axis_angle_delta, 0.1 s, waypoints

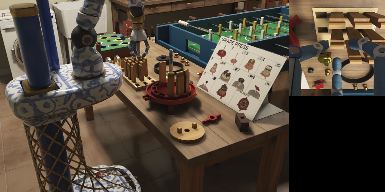R 391 134 172, 0 0 -100, 54 84 0, 37, tips 0 -25 146, 27 16 146, -20 12 145. Base. Camera -315 -1265 707, 41 79 -45, 88 -48 -4

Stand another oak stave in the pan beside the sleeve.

position: 0.3 0.1 -1.3; gripper: 3.6; thumb: 0.0 -0.2 0.0; index: -0.2 -0.1 0.0; middle: -0.2 0.1 0.1
base: 0.1 -0.1 0.0
